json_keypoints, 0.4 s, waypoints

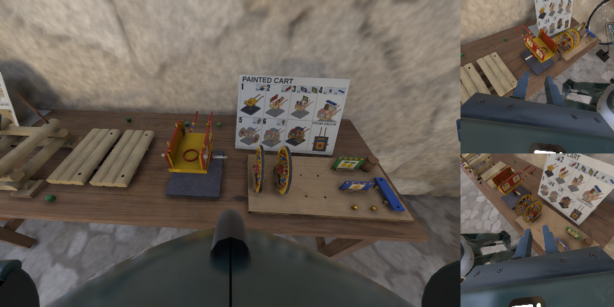R 328 -393 360, 48 59 -65, 79 -62 2, 23. L 324 385 371, 49 -59 -64, -77 -64 -1, 32. Base. Head 0 48. Camera 108 0 543, 67 0 -74, 0 -100 0
{"right": {"points": [270.1, -464.2, 437.2, 310.9, -379.8, 359.4, 344.3, -406.0, 360.1]}, "left": {"points": [264.9, 455.7, 447.4, 303.9, 368.0, 370.9, 344.2, 401.1, 371.2]}, "base": [0.0, 0.0, 0.000], "head": [0.001, 0.837]}

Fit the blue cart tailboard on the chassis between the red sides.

{"right": {"points": [345.6, -507.3, 305.4, 356.4, -421.5, 219.5, 396.3, -435.9, 220.6]}, "left": {"points": [265.1, 455.6, 447.5, 304.1, 367.8, 371.0, 344.3, 400.9, 371.2]}, "base": [0.0, -0.1, 0.000]}
